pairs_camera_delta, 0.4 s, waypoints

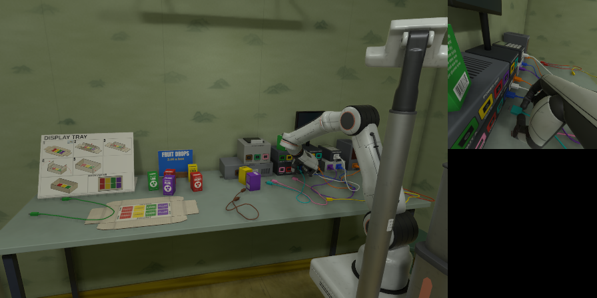R 429 139 1512, -8 75 66, 99 -2 15, 5, tips 25 47 154, 26 82 157, 9 64 88, -14 61 79, -32 60 71. Base. Camera 1391, 1 -96 -27

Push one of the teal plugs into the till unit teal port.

position x=-3 y=-5 z=+12 rotation rx=+0.0 ry=-1.4 rz=-0.5 grip=-5 thumb thumb_x=+2 thumb_y=+12 thumb_z=-5 index index_x=+2 index_y=-11 index_z=-6 middle middle_x=+0 middle_y=+0 middle_z=+0 ring ring_x=+0 ring_y=+0 ring_z=+0 little little_x=+0 little_y=+0 little_z=-1 | base forward=+0 left=+0 turn_left=+0.0
